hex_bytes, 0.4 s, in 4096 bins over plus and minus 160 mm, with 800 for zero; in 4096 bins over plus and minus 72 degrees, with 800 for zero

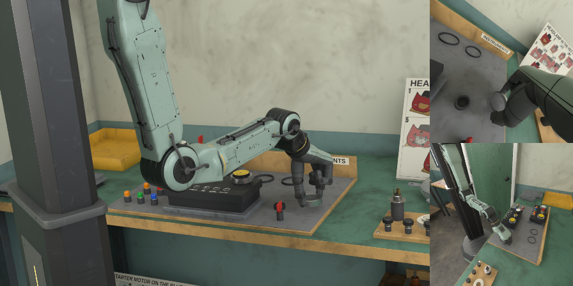R 188 696 1749, 0 100 0, 68 0 74, 33, tips 20 20 149, 19 91 150, 8 53 81, -13 49 72. Base. Camera 747, -3 29 96, 100 9 0

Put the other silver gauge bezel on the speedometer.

A7B73554C7FB8035A8D8080080080080080080080080D7D48008037EA800800800
